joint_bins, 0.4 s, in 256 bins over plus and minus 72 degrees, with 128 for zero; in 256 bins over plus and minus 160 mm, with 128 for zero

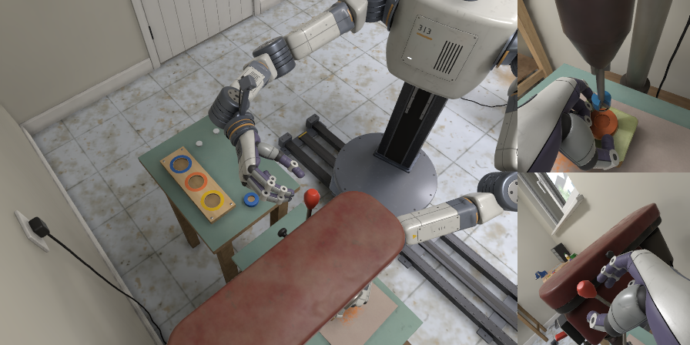R joints 76 25 -46 56 119 -49 17, 742 -70 1107, -12 96 -24, 96 17 20, 44, tips 15 17 124, 24 76 125, 7 76 125, -10 41 66, -21 39 60. L joints 59 18 -67 62 24 -48 96, 769 78 722, 30 -48 -82, -85 -52 -1, 25, tips 16 -20 107, 16 -75 108, 6 -45 63, -11 -43 56, -22 -42 51. Torso joints 565. Base. Camera 1076 112 1734, -43 -33 -84, -58 81 -3

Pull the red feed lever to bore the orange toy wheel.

127 117 137 113 136 124 115 103 128 132 128 128 124 128 129 124 128 128 128 128 128 128 128 128 128 128 127 128 128 128 25 128 128 128 128 128 128 128 128 128 128 128 128 128 128 128 128 128 128 128
